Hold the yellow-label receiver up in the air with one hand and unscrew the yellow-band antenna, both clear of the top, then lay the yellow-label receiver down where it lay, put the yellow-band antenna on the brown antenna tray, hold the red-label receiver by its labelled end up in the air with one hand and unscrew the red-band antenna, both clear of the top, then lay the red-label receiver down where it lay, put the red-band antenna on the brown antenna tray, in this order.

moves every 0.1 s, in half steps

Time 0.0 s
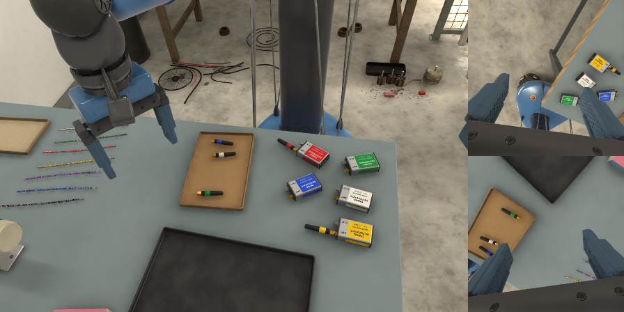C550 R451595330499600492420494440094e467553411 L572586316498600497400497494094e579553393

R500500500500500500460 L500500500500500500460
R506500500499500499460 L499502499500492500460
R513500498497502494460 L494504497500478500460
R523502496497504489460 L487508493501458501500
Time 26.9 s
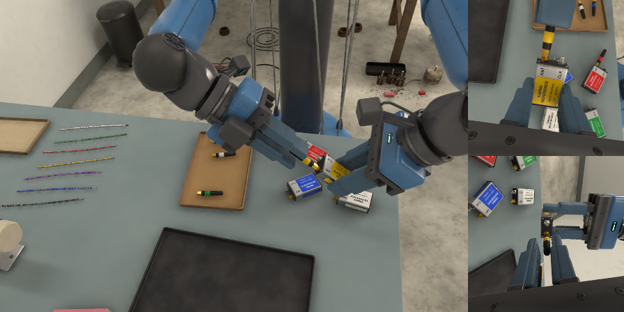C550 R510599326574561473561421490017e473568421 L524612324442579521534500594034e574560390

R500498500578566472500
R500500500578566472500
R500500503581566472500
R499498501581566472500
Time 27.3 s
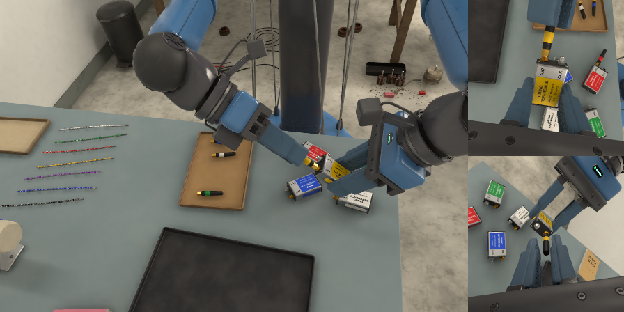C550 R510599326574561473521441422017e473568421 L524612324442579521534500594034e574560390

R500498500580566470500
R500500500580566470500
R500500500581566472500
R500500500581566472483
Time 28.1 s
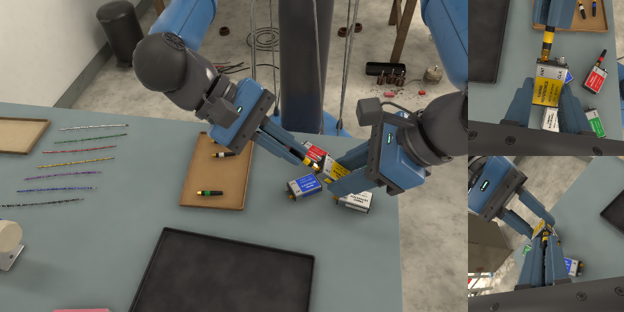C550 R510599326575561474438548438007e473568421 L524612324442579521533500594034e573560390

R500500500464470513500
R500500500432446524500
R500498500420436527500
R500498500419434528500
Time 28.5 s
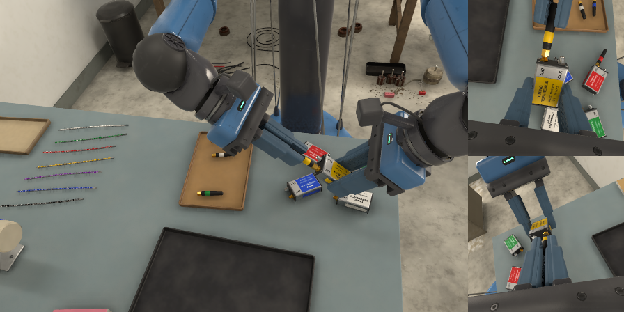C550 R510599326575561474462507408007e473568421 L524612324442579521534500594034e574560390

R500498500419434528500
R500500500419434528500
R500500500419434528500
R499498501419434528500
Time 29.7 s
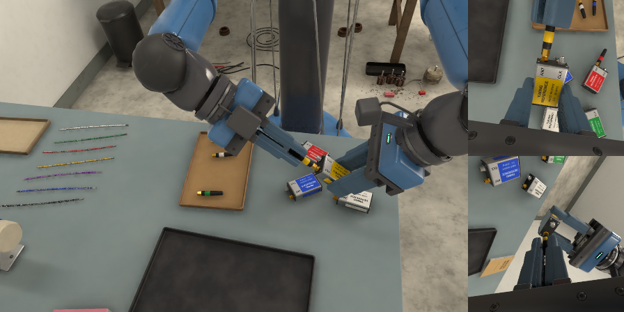C550 R510599326575561474563448557007e473568421 L524612324442579521534500594034e573560390

R499500501419434528500
R499500501419434528500
R499498501420434530500
R497498500419436528500
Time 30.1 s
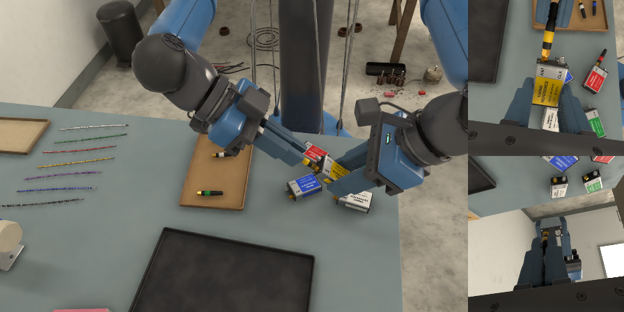C550 R510599326575561474526509596007e473568421 L524612324442579521534500594034e573560390

R497498500419434528500
R497498500418434530500
R497498500418434530500
R496498502419434528500
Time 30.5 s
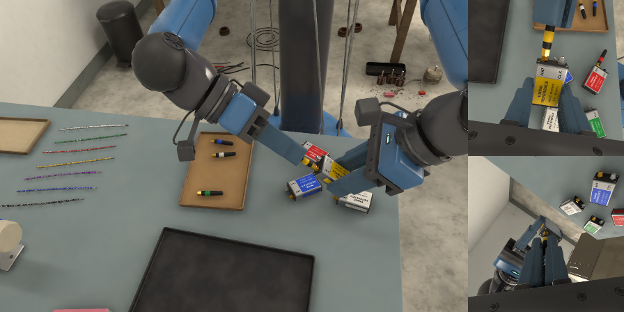C550 R510599326575561474472564571007e473568421 L524612324442579521533500594034e573560390

R496498502419436528500
R496498502424440525500
R497496500454462517500
hold
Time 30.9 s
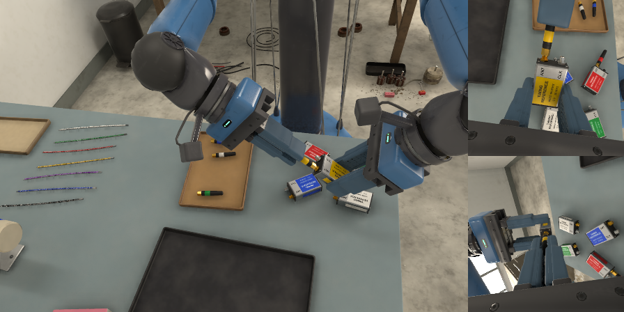C550 R510599326575561474440579515007e473568421 L524612324442579521533500594034e573560390

R497498500497498500500
hold
hold
R499498499504504498510
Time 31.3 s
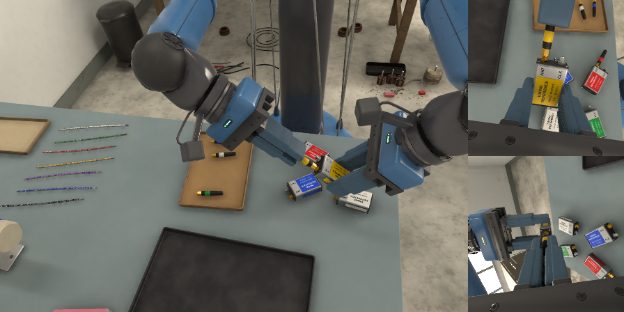C550 R510599326575561474440579513007e473568421 L524612324442579521533500594034e573560390

R501500499511510497500
R500500500539532487500
R500500500567556475500
R500500500578566472500
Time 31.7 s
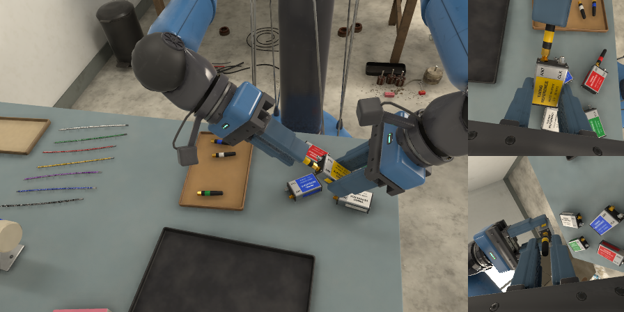C550 R510599326575561474456575548017e473568421 L524612324442579521534500594034e574560390

R500500500581566472500
R500498500581566472500
R500498500581566472500
R501498501581566472500
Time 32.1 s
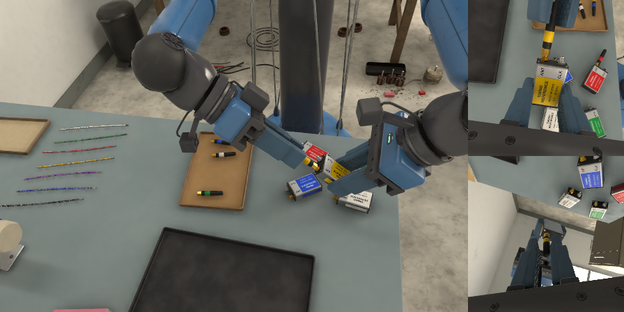C550 R510599326575561473507532594017e473568421 L524612324442579521534500594034e574560390

R501500501581566472500
R500500500581566472500
R500500500581566472500
R500498500578566472500
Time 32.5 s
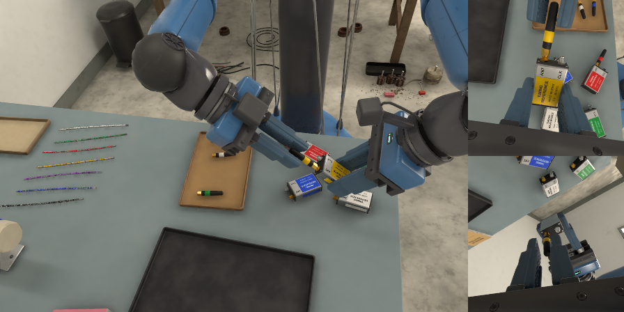C550 R510599326575561474554468578017e473568421 L524612324442579521534500594034e574560390

R500498500578566472500
R499500501581566472500
R500500503582566470500
R500500500580566470500
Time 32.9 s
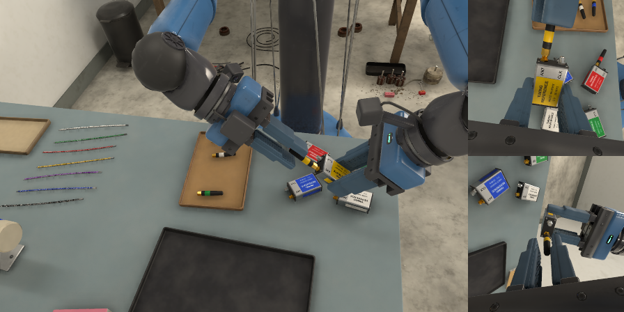C550 R510599326575561474565425510017e473568421 L524612324442579521534500594034e574560390

R500500500581566472500
R500498500581566472500
R500498500580566470500
R501500501580566470500
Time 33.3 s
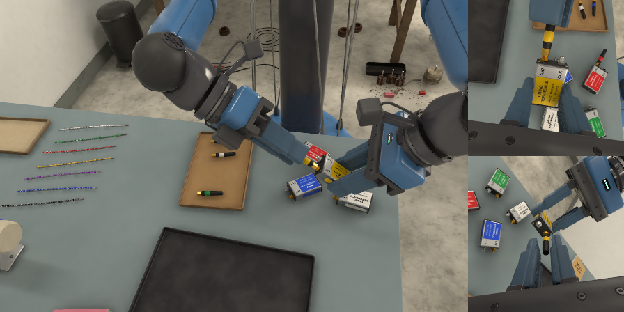C550 R510599326575561473534431436017e473568421 L524612324442579521534500594034e574560390

R501500501581566472500
R500498500581566472500
R500498500581566472483
R500500500580566473500
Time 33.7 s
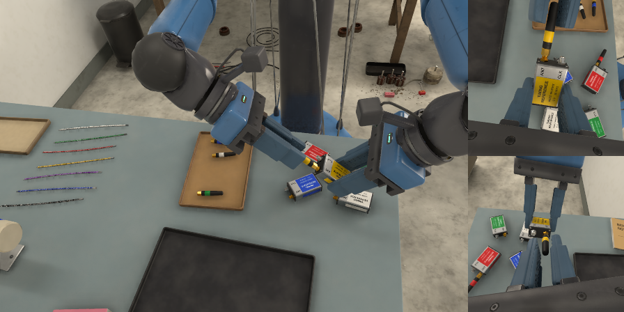C550 R510599326575561474480483404017e473568421 L524612324442579521534500594034e574560390

R500500500573560475500
R499498501542536484500
R499498501506504497500
R500500500464470513500
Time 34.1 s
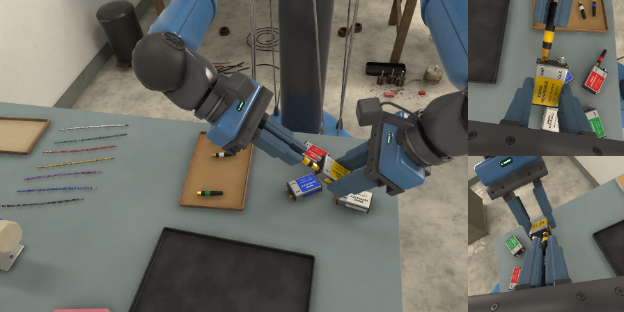C550 R510599326575561474456517412008e473568421 L524612324442579521533500594034e573560390

R500500500433446525500
R500500500422436528500
R500500500419434528500
R500500500419434528500
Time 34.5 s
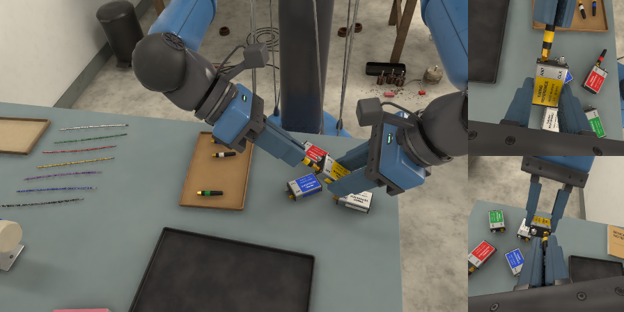C550 R510599326575561474501459409008e473568421 L524612324442579521533500594034e573560390

R500498500419434528500
R500498500419434528500
R500500500419434528500
R500500500419434528500
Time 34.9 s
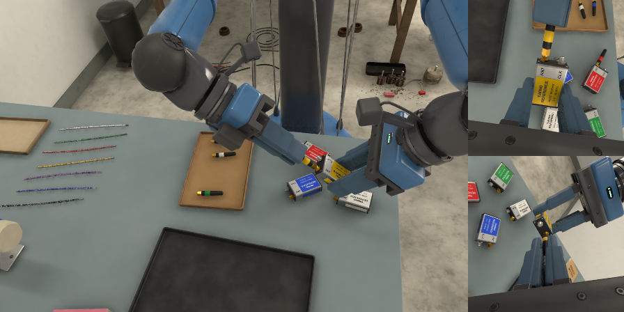C550 R510599326575561474550422462008e473568421 L524612324442579521534500594034e573560390

R499500501419436528500
R499500501420436530500
R500500500420434530500
R500500500419434528500
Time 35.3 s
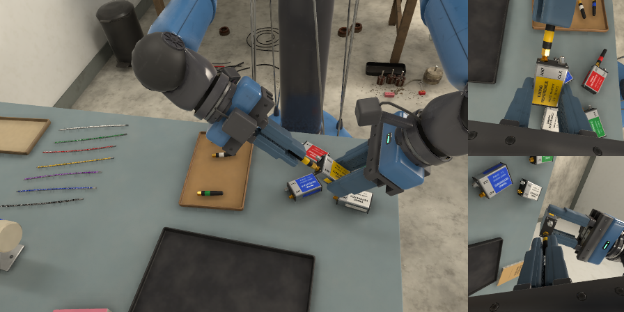C550 R510599326575561474566436540008e473568421 L524612324442579521534500594034e573560390

R500500500419434528500
R500500500419434528500
R499500501419434528500
R499498501419436528500
